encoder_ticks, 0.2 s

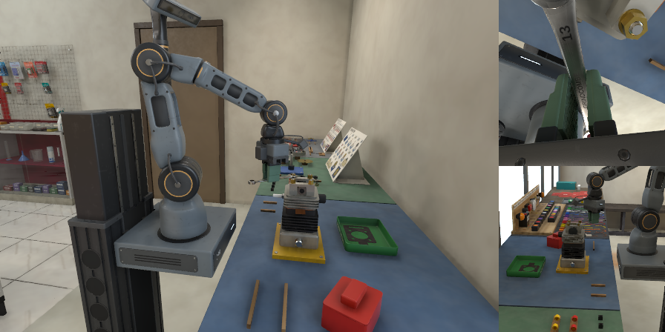R joints -15 -16 133 -1 63 -24, 315 64 225, 0 -1 -100, 63 -78 1, 13. Torso joints 520. Base. Camera 382 -715 456, -16 96 -25, 99 17 1
1881,1863,3566,2039,2765,1777,13,520,0,0,2048

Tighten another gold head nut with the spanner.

1857,1854,3574,2045,2767,1894,0,520,0,0,2048
